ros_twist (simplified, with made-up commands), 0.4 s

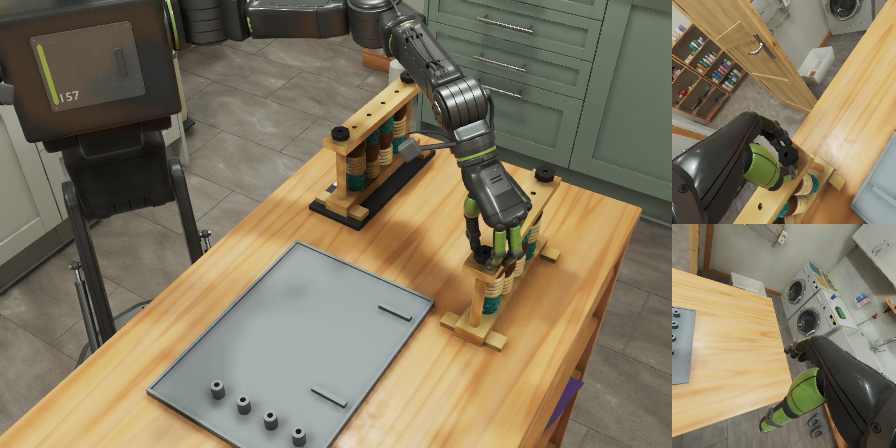R 580 -179 341, 0 0 -100, 100 0 0, 96, tips 15 -12 123, 21 106 124, 4 106 125, -13 107 122, -28 104 102. L 631 490 185, 1 1 -100, -98 -21 -1, 25, tips 16 -26 124, 24 -67 125, 5 -66 125, -10 -43 56, -22 -42 51. Base. Camera 1302 27 938, -71 24 -66, 34 94 -2

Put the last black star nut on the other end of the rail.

right_twist: {linear: {x: 0.001, y: -0.001, z: 0.000}, angular: {x: 0.00, y: 0.00, z: 0.00}}
right_gripper: {position: 0.096}
right_thumb: {thumb_x: 0.000, thumb_y: 0.000, thumb_z: 0.000}
right_index: {index_x: 0.000, index_y: 0.000, index_z: 0.000}
right_middle: {middle_x: 0.000, middle_y: 0.000, middle_z: 0.000}
right_ring: {ring_x: 0.000, ring_y: 0.000, ring_z: 0.000}
right_little: {little_x: 0.000, little_y: 0.000, little_z: 0.000}
left_twist: {linear: {x: 0.002, y: 0.001, z: 0.000}, angular: {x: 0.01, y: 0.00, z: -1.29}}
left_gripper: {position: 0.011}
left_thumb: {thumb_x: -0.003, thumb_y: 0.000, thumb_z: 0.000}
left_index: {index_x: 0.000, index_y: 0.000, index_z: 0.000}
left_middle: {middle_x: 0.000, middle_y: 0.000, middle_z: 0.000}
left_ring: {ring_x: 0.000, ring_y: 0.000, ring_z: 0.000}
left_little: {little_x: 0.000, little_y: 0.000, little_z: 0.000}
cmd_vel: {linear: {x: 0.000, y: 0.000}, angular: {z: 0.000}}
